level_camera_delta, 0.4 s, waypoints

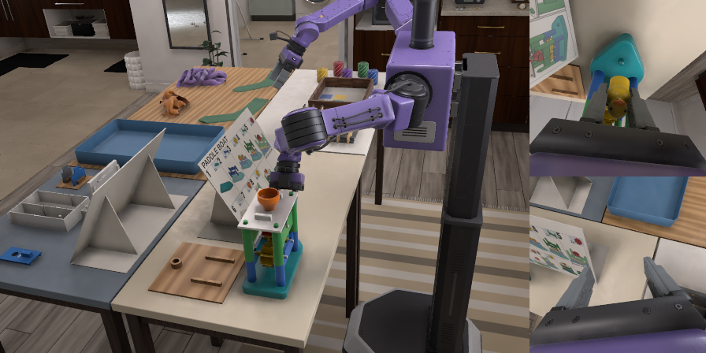R -7 640 1795, -57 82 -8, -14 0 99, 80. L -3 862 1273, -14 83 -53, 97 -1 -26, 34. Base. Camera 963, -4 50 87, 100 7 0

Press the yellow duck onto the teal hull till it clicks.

R500500500 L498523497501503501466 B500500500
